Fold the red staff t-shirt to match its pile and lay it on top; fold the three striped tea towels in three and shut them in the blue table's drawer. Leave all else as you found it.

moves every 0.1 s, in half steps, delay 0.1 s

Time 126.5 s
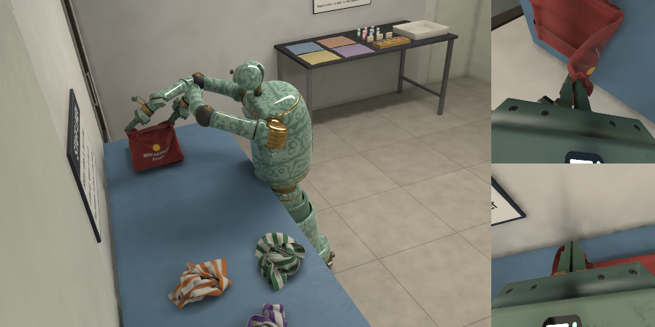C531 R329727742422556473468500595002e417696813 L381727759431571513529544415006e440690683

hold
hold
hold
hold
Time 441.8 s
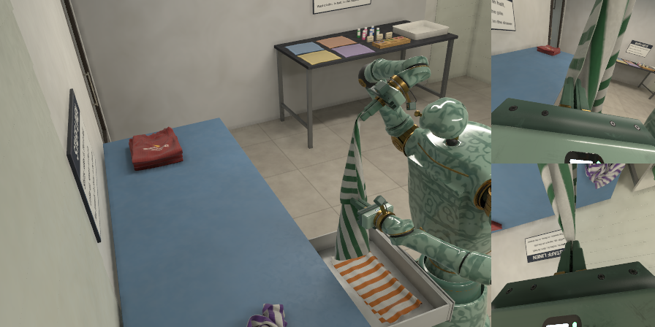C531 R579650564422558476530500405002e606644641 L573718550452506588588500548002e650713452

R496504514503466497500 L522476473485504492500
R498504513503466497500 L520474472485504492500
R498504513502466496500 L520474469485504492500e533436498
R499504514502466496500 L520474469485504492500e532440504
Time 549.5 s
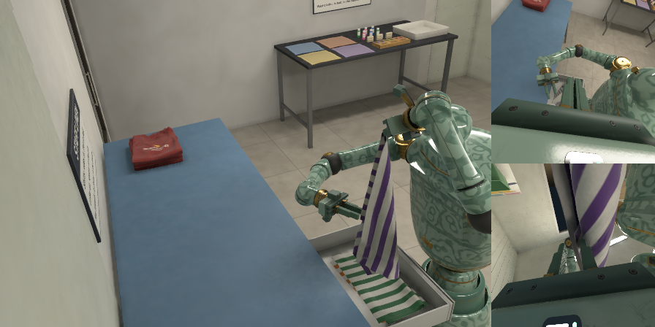C531 R576720531572496431569510572026e568732633 L591645531474562574595500533002e635671462

R505514496
R502514496
R502514496
hold
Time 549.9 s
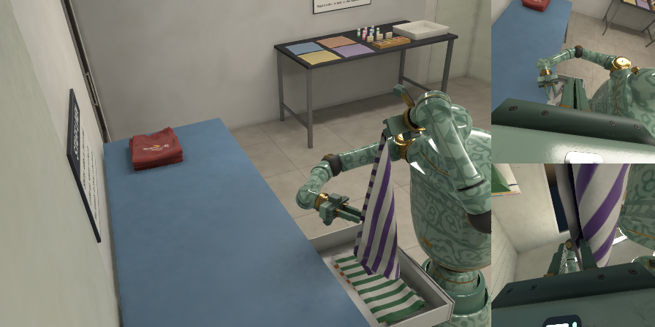C531 R577723530572496431569510572026e568734632 L591645531474562574595500533002e635671462

R503502500
hold
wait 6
R503500500500500500494
R501500502
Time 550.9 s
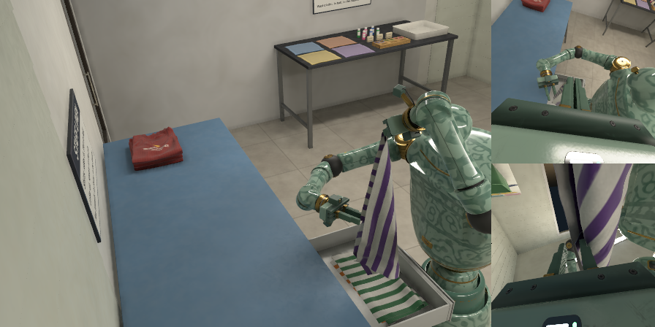C531 R577723530572496431569510572026e569734632 L591645531474562574595500533002e635671462

R501500502500500500494
R500500503
R501500502500500500495
R501500502
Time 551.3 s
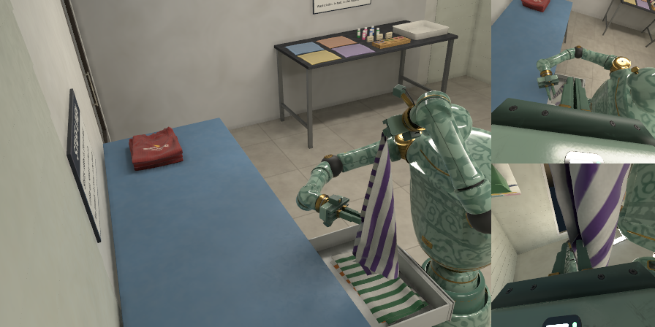C531 R577724530572496431569510572009e569735632 L591645531474562574595500533002e635671462

R501500502500498500497
R501500504
R500500503498500501495
R501500502
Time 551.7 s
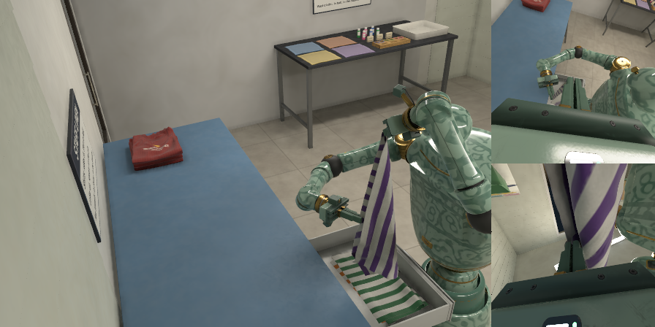C531 R577724531573496432568510572002e569735632 L591645531474562574595500533002e635671462

R501500502
hold
hold
hold
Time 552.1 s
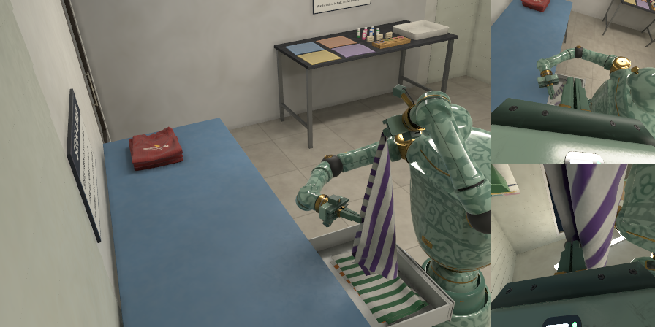C531 R577724531573496432568511572002e569735632 L591645531474562574595500533002e635671462

hold
hold
hold
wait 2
R500496506503500500500
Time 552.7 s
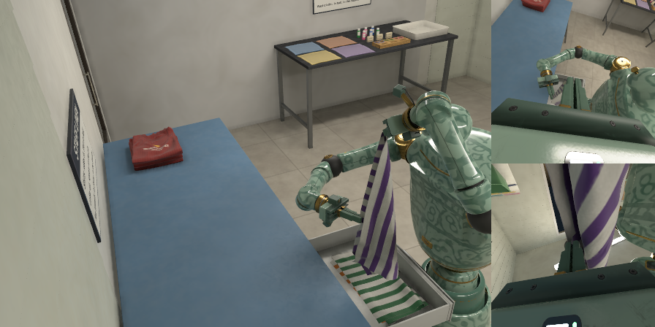C531 R577724531573496432568511572002e569735632 L591645531474562574595500533002e635671462

R495486528511506504500 L502500499
R491474553518512508500 L503500497
R488468569522516510500 L506498498
R487466570523516511500 L507498496
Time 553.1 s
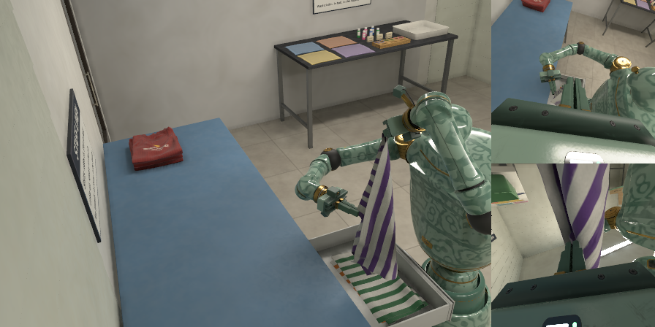C531 R576721538568505427572507569002e569731640 L591646530474562575595500533002e635671462

R486466568523516511500 L506498495
R487468567522514510500 L503500495
R486468568524514509500e521444564 L505500496
R487466567525516510500 L506500495
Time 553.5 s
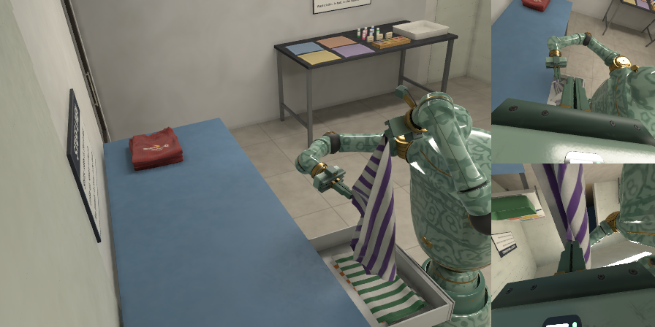C531 R573714553559523422580502560002e572720656 L592646529474562575595500533002e635672461

R493454559523514511500 L509502489499500498500
R501444550525512513500 L510506484
R504440547526510514500 L510508481496500498500
R505440546526512514500 L511508479496502498500
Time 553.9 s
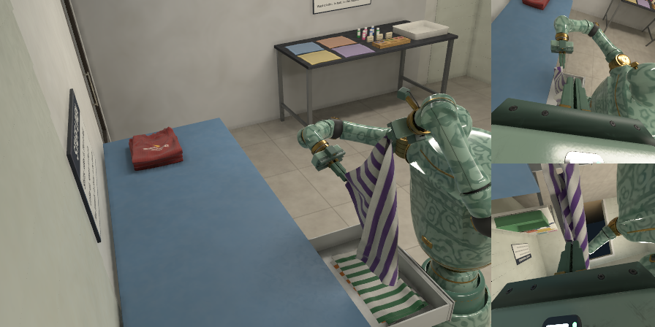C531 R571704565548541422585499552002e576708666 L593647526475562574594500533002e637672459

R504438547525512513500 L512508484494502500500
R504438547523512514500 L512510484493500498500
R504438547525510513500 L511510482
R504440544525510513500 L510512481496500498500
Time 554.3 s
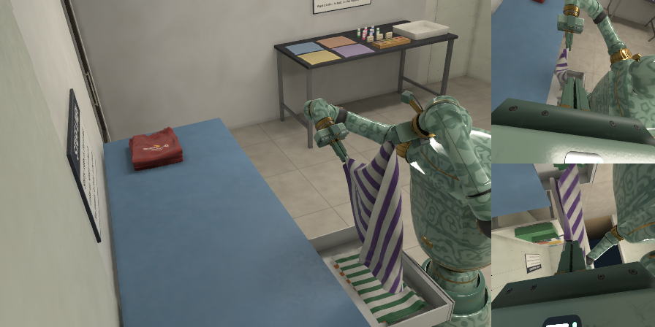C531 R572692575536559428590499544002e580697669 L595649523476566571595500532002e639672457

R506452534522508510500 L511528482495500497500
R510464523518506508500 L512544484493500498500
R510470518517506507500 L512554487493500498500
R510470518517506507500 L512554487493502498500
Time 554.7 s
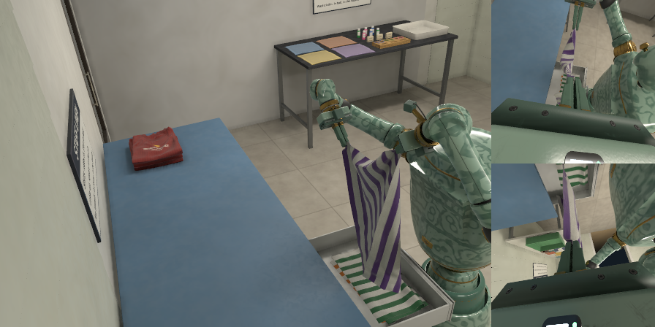C531 R573682582526573437592499538002e583686668 L597657519476569568594500533002e642678452

R511470519517506507500 L514554488492502497500
R510468521517506507500 L514554488492500497500
R510468521517506507500 L514556488495500497500
R510470518517506507500 L512550487495500497500
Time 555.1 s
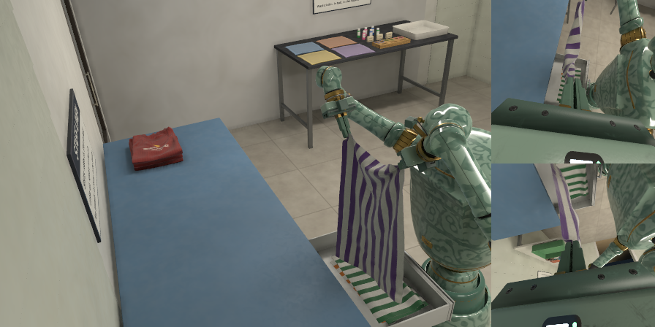C531 R575676586521580444594499534002e584680666 L600668517477573565595500533002e644682448

R506482510 L508532491
hold
R500500503500500500500
hold
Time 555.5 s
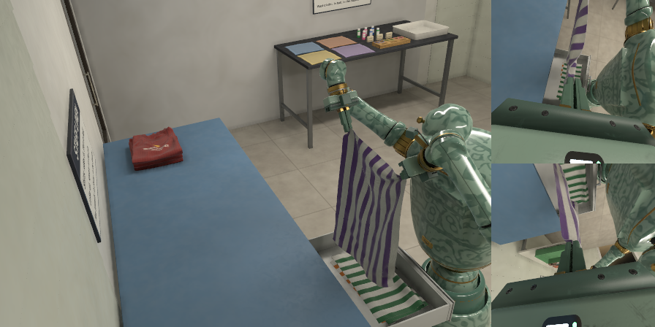C531 R576673588518584449595500532002e586675665 L601674515478574564595500533002e646687445

hold
L503498500
hold
hold
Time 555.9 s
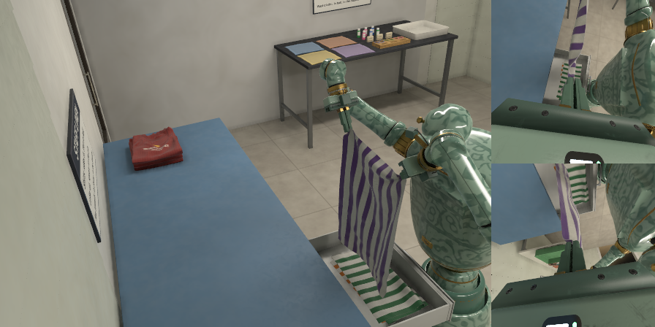C531 R576673588518584449595500532002e586675665 L601673515478574564595500533002e646686445

hold
hold
hold
hold
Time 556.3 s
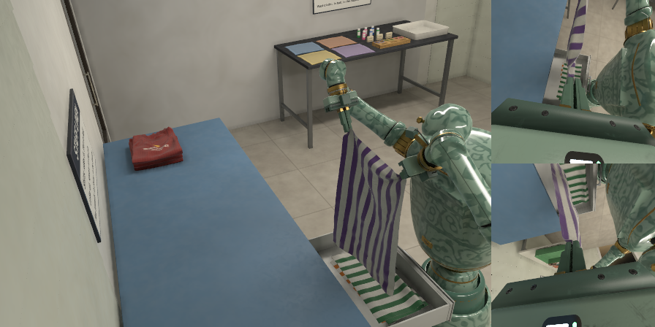C531 R576673588518584449595500532002e586675665 L601673515478574564595500533002e646686445

hold
hold
hold
hold
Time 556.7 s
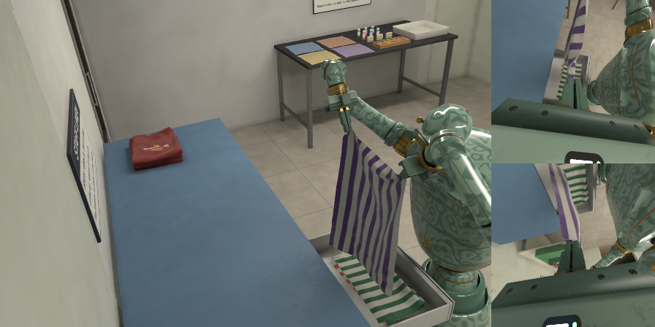C531 R576673588518584449595500532002e586675665 L601673515478574564595500533002e646686445

hold
hold
hold
hold
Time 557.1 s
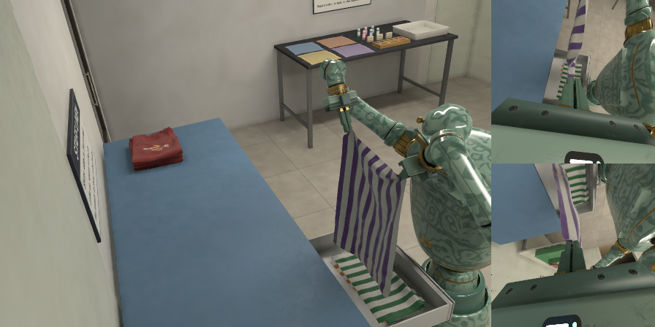C531 R576673588518584449595500532002e586675665 L601673515478574564595500533002e646686445

hold
hold
hold
hold
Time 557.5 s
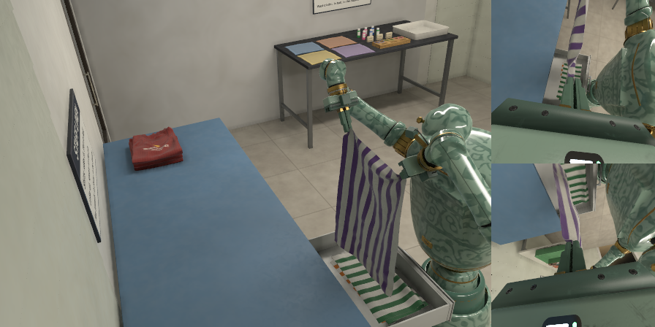C531 R576673588518584449595500532002e586675665 L601673515478574564595500533002e646686445

hold
hold
hold
hold
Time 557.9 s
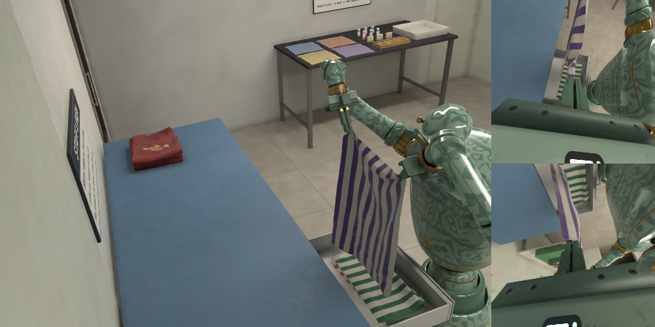C531 R576673588518584449595500532002e586675665 L601673515478574564595500533002e646686445

hold
hold
hold
hold
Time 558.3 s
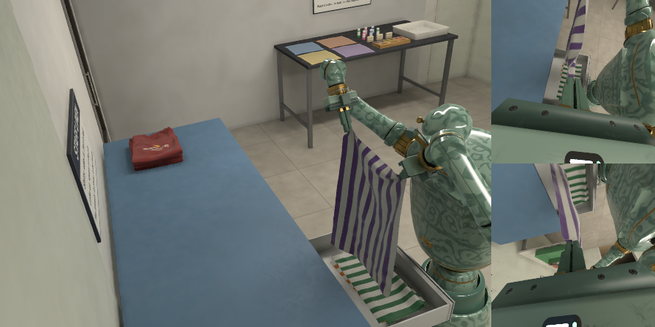C531 R576673588518584449595500532002e586675665 L601673515478574564595500533002e646686445

hold
hold
hold
hold
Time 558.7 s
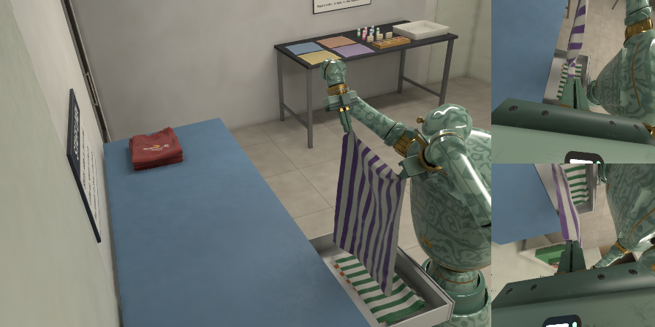C531 R576673588518584449595500532002e586675665 L601673515478574564595500533002e646686445

hold
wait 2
B497500500
B487498501
B472495502
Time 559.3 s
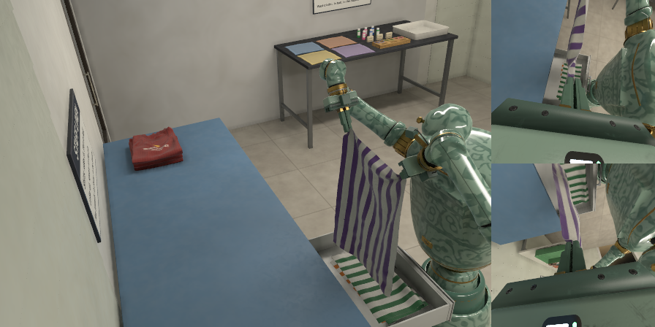C531 R576673588518584449595500532002e586675665 L601674515479574564595499533002e646686445

B458492502
B450490502
B447490503
B452491503
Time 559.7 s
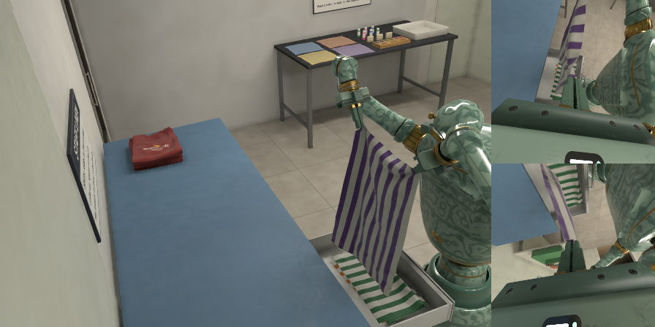C531 R590673595518584449594500533002e600675672 L615673523478574564594500533002e661686453

B462493502
B478496501
hold
R493502495
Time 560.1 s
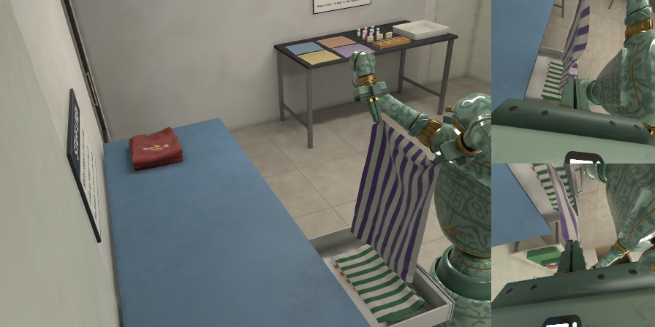C531 R605673603518584449594500533002e614675680 L631673531477574563594500534002e676686461

hold
hold
hold
hold
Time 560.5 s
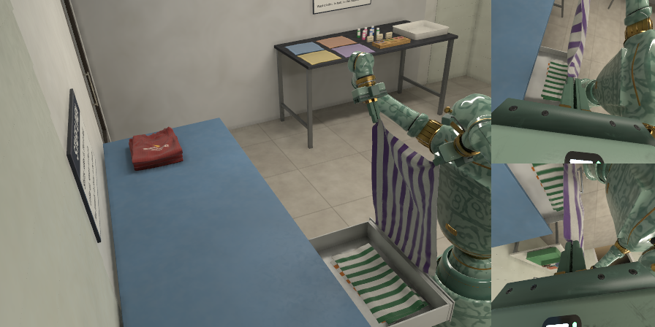C531 R604673602519584449594500534002e614675680 L630673530478574563594500534002e676686461

hold
hold
hold
hold
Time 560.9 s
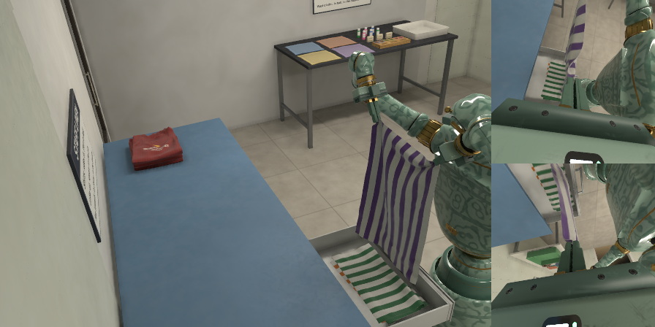C531 R604673602519584449594500534002e613675680 L630674530478574563594499534002e676686461

R502508499503500500500 L503508495496500498500
R502516496505500503500 L504516489492502497500
R503520495505502503500 L504520486489502496500
R505520493507502502500 L504520486489502496500
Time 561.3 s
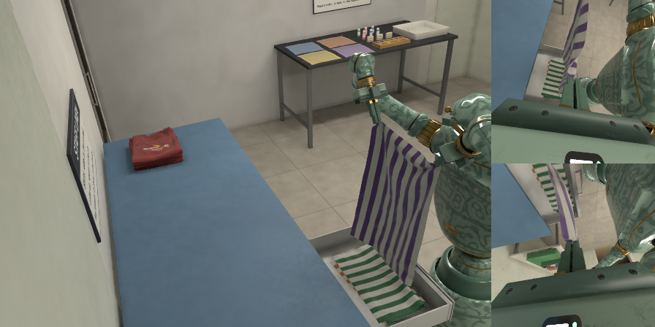C531 R604675602518585451594500534002e613676679 L630675529479576561594499533002e676686460

R503520495507500502500 L504520486489500496500
R503520495505500503500 L505520485489500496500
R503520495505502503500 L505518485490502498500
R503518495507502502500 L505516488490502498500
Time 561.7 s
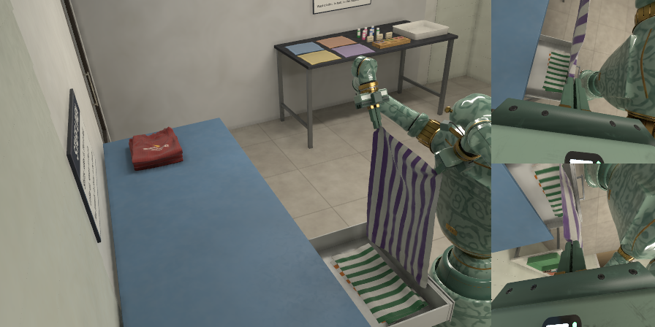C531 R605680600516588454594500533002e613676679 L631680526481581555594500533002e678686460

R502510496504500502500 L503510492493500498500
hold
hold
hold
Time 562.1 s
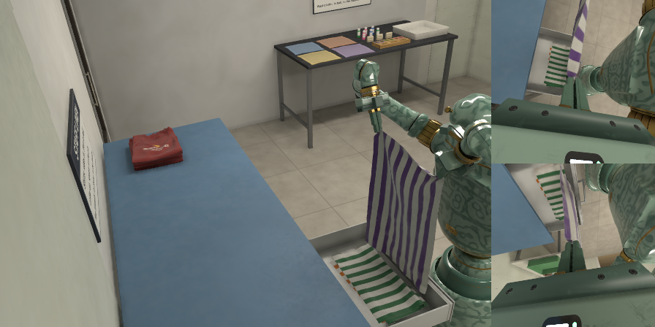C531 R605682599515589457595500533002e612676678 L631682524482584552595500533002e679686459

hold
hold
hold
hold
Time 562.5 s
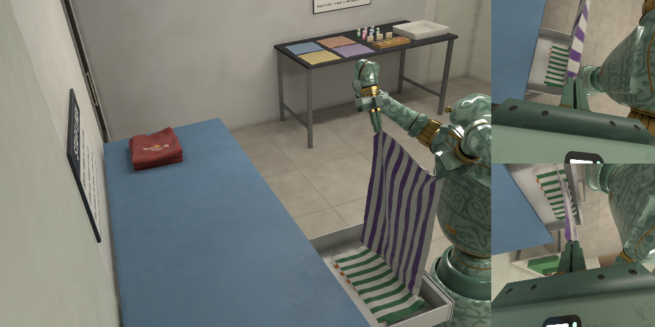C531 R605682600515589457595500533002e612676678 L631682524482584551595500533002e679686460

hold
hold
hold
hold
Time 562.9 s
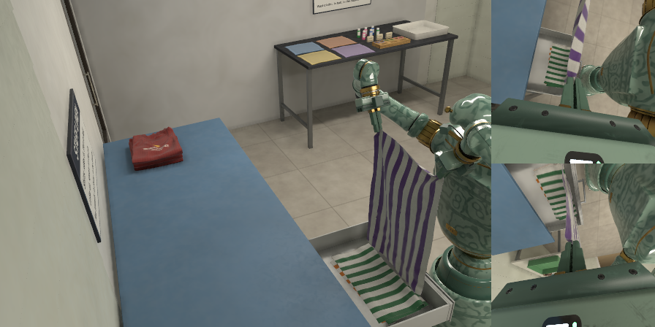C531 R605682600515589457595500533002e612676678 L631682524482584551595500533002e679686460

hold
hold
hold
hold
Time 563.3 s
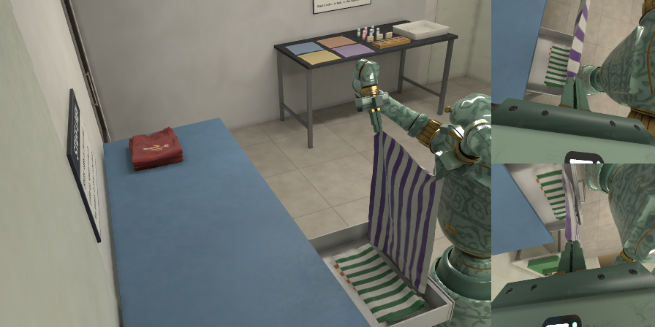C531 R605682600515589457595500533002e612676678 L631682524482584551595500533002e679686460

hold
hold
hold
hold
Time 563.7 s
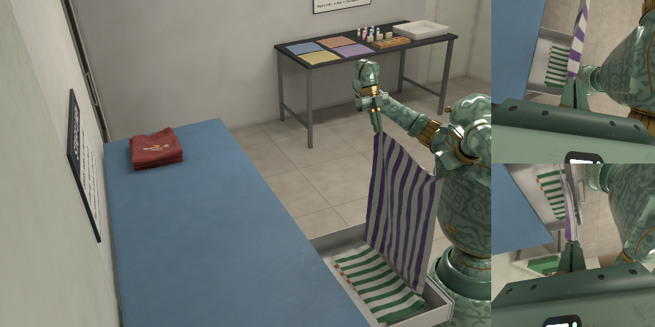C531 R605682600515589457595500533002e612676678 L631682524482584551595500533002e679686460

hold
hold
hold
hold
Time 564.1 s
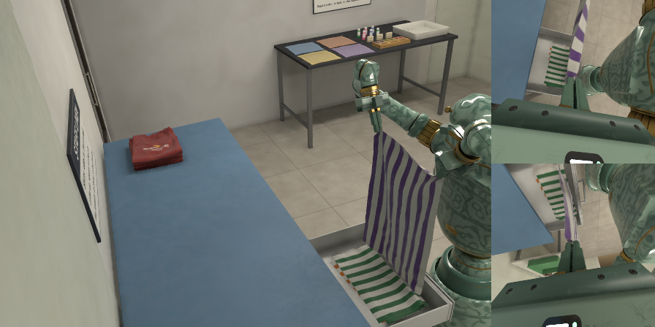C531 R605682600515589457595500533002e612676678 L631682524482584551595500533002e679686460

hold
hold
hold
hold
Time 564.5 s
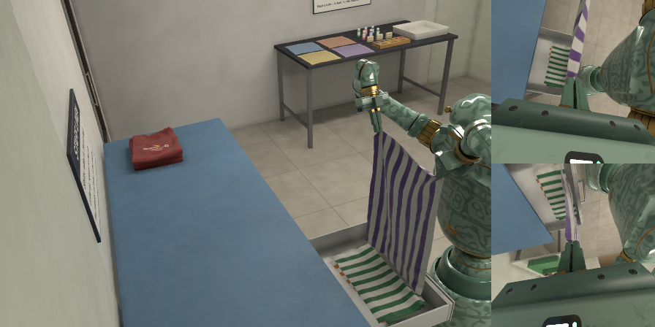C531 R605682600515589457595500533002e612676678 L631682524482584551595500533002e679686460

hold
hold
hold
R504510502503500500500 L503510500
R505518503504500502500 L504520502497500500500
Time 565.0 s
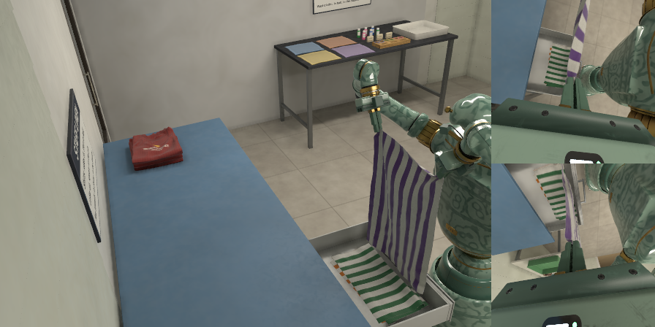C531 R605682600515589457595500533002e612676678 L631682524482584551595500533002e679686460

R504522502504500502500 L506524500
R501522502504500502500 L503522500
R490520498506502500500 L492520497499502498500
R479516494507502502500 L479518492496502498500
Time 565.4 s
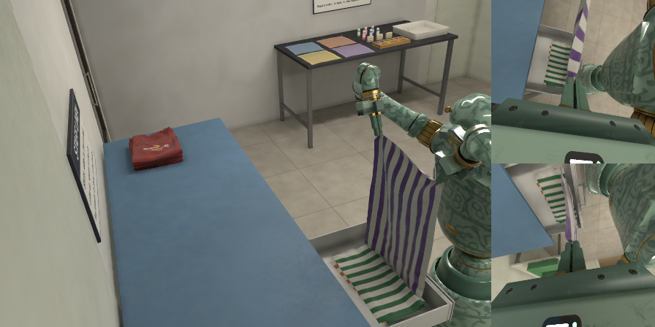C531 R606687600514590460594500533002e612678679 L632687524482585550595500533002e679688458

R471516491507500502500 L472516490496500498500
R471516491505500503500 L471514488
R471514491505500503500 L471514488497500500500
R471516491505500503500 L472516490496500501500
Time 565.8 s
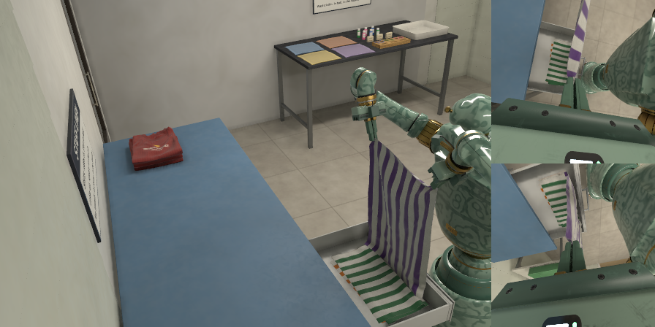C531 R600690598513592464595499532002e610677676 L626690522484586549595500532002e678689459

R465528488505500503500 L467528489
R460540487505500503500 L461538486497500500500
R457544487505500503500 L459546483
R457546487507502502500 L459546483497500500500
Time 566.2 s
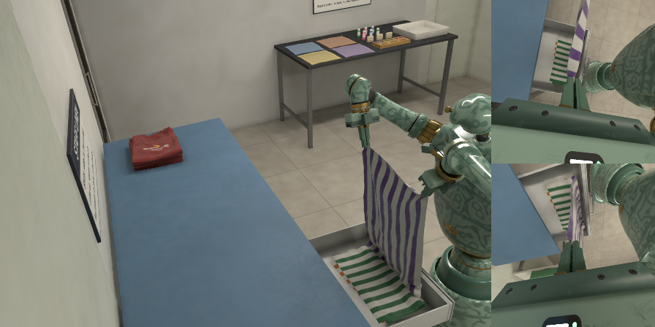C531 R593696596511594468594500533002e608678673 L619696519484587547595500532002e675691459

R458544486505502503500 L460546485497500500500
R458546486505500503500 L460544487
R458546486505500503500 L458544486497500500500
R460546487505500503500 L460546485
